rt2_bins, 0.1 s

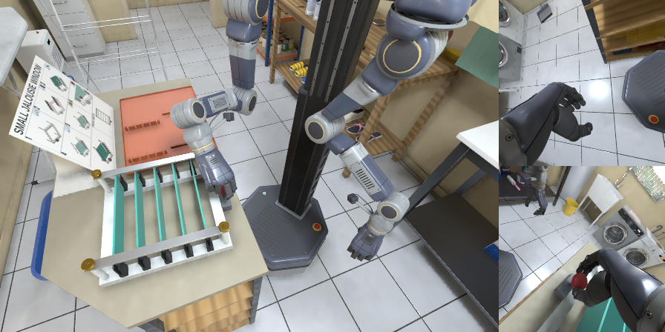R 387 -46 943, 0 0 -100, 25 97 0, 28, tips 15 23 124, 23 66 125, 6 67 125, -11 43 56, -22 42 50. L 151 349 706, -42 0 -91, -91 0 42, 38, tips 15 -20 124, 21 -73 125, 4 -74 125, -12 -74 122, -28 -76 110. Base. Camera 678 265 1547, -51 -39 -77, -62 79 1

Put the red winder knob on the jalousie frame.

0 127 128 123 128 128 130 220 128 128 128 128 128 128 128 128 128 128 128 128 128 128 128 128 128 128 128 128 128 153 128 128 128 128 128 128 128 128 128 128 128 128 128 128 128 128 128 128
